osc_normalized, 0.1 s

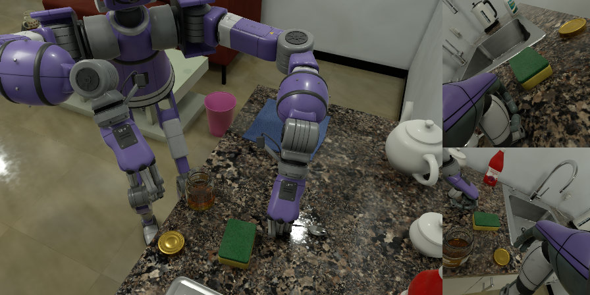R 553 -66 143, 0 0 -100, 97 26 0, 73, tips 15 3 125, 24 91 126, 6 90 125, -10 40 66. L 661 190 -5, 0 0 -100, -82 58 0, 0, tips 18 -36 106, 19 -55 107, 6 -43 69, -10 -40 61. Camera 1032 -70 694, -66 23 -71, 34 94 -1

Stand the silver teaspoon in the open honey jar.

[0.000, 0.000, 0.000, 0.000, 0.000, 0.000, -0.52, 0.000, 0.000, 0.000, 0.000, 0.000, 0.000, 0.000, 0.000, 0.000, 0.000, 0.000, 0.000, -0.002, 0.001, 0.017, 0.000, 0.000, 0.000, 1.00, 0.000, 0.000, 0.000, 0.000, 0.000, 0.000, 0.000, 0.000, -0.006, 0.000, -0.003, -0.010]
